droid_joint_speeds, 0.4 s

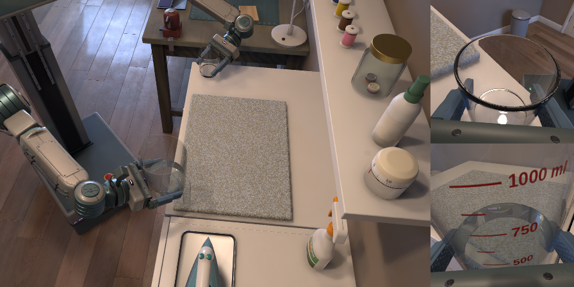R joints 46 -8 39 67 -73 92, 771 58 107, 16 94 -30, 98 -17 -1, 107. L joints 0 50 73 114 -96 75, 440 468 48, 3 -90 -43, -100 -4 0, 74. Torso joints 862. Camera 1216 -183 929, -44 41 -80, 65 76 3

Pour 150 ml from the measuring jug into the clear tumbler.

[0.00, 0.00, -0.01, 0.00, 0.00, 0.00, 0.12, -0.02, 0.05, 0.06, 0.06, 0.02, 0.04, 0.41, 0.000]
